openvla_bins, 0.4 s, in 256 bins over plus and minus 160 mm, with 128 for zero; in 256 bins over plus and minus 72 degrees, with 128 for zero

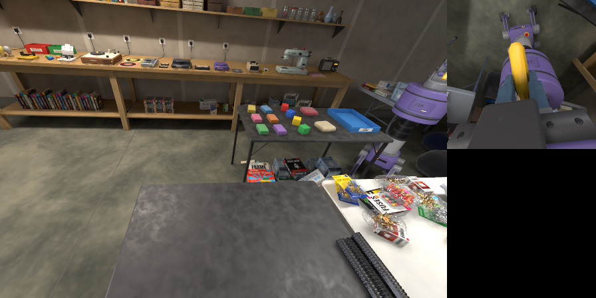R 1558 -536 1288, 8 70 71, -68 -48 55, 24. Base. Camera 725, 8 -80 -60

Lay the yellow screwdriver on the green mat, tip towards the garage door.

128 128 128 128 128 128 0 97 50 117
